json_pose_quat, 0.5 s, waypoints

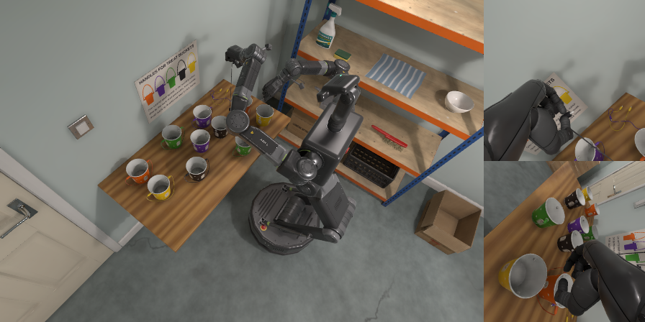R 412 -208 1008, 34 -10 -93, 15 99 -6, 5, tips 18 33 106, 18 61 107, 6 43 74, -10 40 66, -21 39 60. L 576 -83 1245, 29 -9 -95, -91 27 -30, 1, tips 17 -35 107, 19 -55 108, 7 -45 63, -10 -43 56, -22 -42 51. Base. Camera -29 845 2143, 24 -46 -85, -83 -56 7
{"right": {"position": [0.412, -0.208, 1.008], "rotation": [0.176, 0.068, 0.981, -0.040], "gripper": 0.005, "thumb": [0.018, 0.033, 0.106], "index": [0.018, 0.061, 0.107], "middle": [0.006, 0.043, 0.074], "ring": [-0.010, 0.040, 0.066], "little": [-0.021, 0.039, 0.060]}, "left": {"position": [0.576, -0.083, 1.245], "rotation": [0.091, -0.591, 0.792, -0.124], "gripper": 0.001, "thumb": [0.017, -0.035, 0.107], "index": [0.019, -0.055, 0.108], "middle": [0.007, -0.045, 0.063], "ring": [-0.010, -0.043, 0.056], "little": [-0.022, -0.042, 0.051]}, "base": [0.000, 0.000, 0.000]}

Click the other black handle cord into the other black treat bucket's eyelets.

{"right": {"position": [0.442, -0.179, 1.027], "rotation": [0.304, 0.095, 0.946, -0.067], "gripper": 0.004, "index": [0.018, 0.061, 0.108], "middle": [0.006, 0.044, 0.073], "little": [-0.021, 0.039, 0.059]}, "left": {"position": [0.575, -0.076, 1.294], "rotation": [0.097, -0.605, 0.780, -0.125], "gripper": 0.000, "thumb": [0.018, -0.041, 0.104], "index": [0.020, -0.048, 0.104], "little": [-0.021, -0.042, 0.051]}}
